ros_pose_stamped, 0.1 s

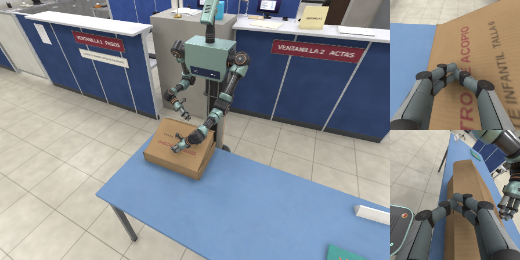R 324 -36 190, 25 85 -46, 85 3 53, 0, tips 0 -5 145, 12 4 146, -12 3 147. L 595 1 139, 7 -71 -70, -100 -4 -5, 0, tips 0 4 145, 12 -5 146, -12 -5 146. Base. Camera 1334 559 1122, -65 -35 -67, -46 89 -2
right_pose: {position: {x: 0.3240, y: -0.0364, z: 0.1897}, orientation: {x: -0.491, y: -0.700, z: -0.491, w: 0.164}}
right_gripper: {position: 0.0000}
right_thumb: {thumb_x: 0.0000, thumb_y: -0.0054, thumb_z: 0.1450}
right_index: {index_x: 0.0115, index_y: 0.0044, index_z: 0.1462}
right_middle: {middle_x: -0.0115, middle_y: 0.0033, middle_z: 0.1465}
left_pose: {position: {x: 0.5953, y: 0.0007, z: 0.1388}, orientation: {x: 0.659, y: -0.645, z: 0.295, w: 0.250}}
left_gripper: {position: 0.0000}
left_thumb: {thumb_x: 0.0000, thumb_y: 0.0043, thumb_z: 0.1447}
left_index: {index_x: 0.0115, index_y: -0.0048, index_z: 0.1459}
left_middle: {middle_x: -0.0115, middle_y: -0.0051, middle_z: 0.1460}
base: {forward: 0.0000, left: 0.0000, turn_left: 0.000}

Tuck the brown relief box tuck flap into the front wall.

right_pose: {position: {x: 0.3241, y: -0.0382, z: 0.1901}, orientation: {x: -0.491, y: -0.700, z: -0.492, w: 0.164}}
right_gripper: {position: 0.0003}
right_thumb: {thumb_x: 0.0000, thumb_y: -0.0040, thumb_z: 0.1450}
right_index: {index_x: 0.0115, index_y: 0.0034, index_z: 0.1461}
right_middle: {middle_x: -0.0115, middle_y: 0.0014, middle_z: 0.1451}
left_pose: {position: {x: 0.5951, y: -0.0004, z: 0.1385}, orientation: {x: 0.660, y: -0.645, z: 0.294, w: 0.250}}
left_thumb: {thumb_x: 0.0000, thumb_y: 0.0029, thumb_z: 0.1442}
left_index: {index_x: 0.0115, index_y: -0.0035, index_z: 0.1453}
left_middle: {middle_x: -0.0115, middle_y: -0.0036, middle_z: 0.1454}
base: {forward: 0.0002, left: 0.0000, turn_left: 0.000}
